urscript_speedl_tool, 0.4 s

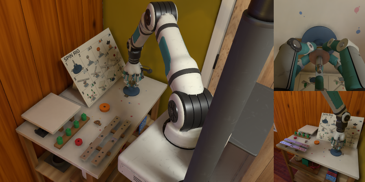R 31 890 1121, 0 100 0, -98 0 -21, 34, tips 0 -23 146, 22 -7 146, 15 21 146, -15 21 146, -24 -8 146. Base. Camera 952, 4 65 76, 100 -7 0

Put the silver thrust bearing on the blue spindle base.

speedl(in_tool([-0.002, -0.002, 0.009, 0.00, 0.00, 0.00]), a=5)
rq_move(225)
set_thumb([0.000, -0.007, 0.003])
set_index([0.008, 0.000, 0.005])
set_middle([0.008, 0.006, 0.008])
set_ring([-0.005, 0.007, 0.007])
set_little([-0.006, -0.006, 0.005])
set_base([0.000, 0.000, 0.000])
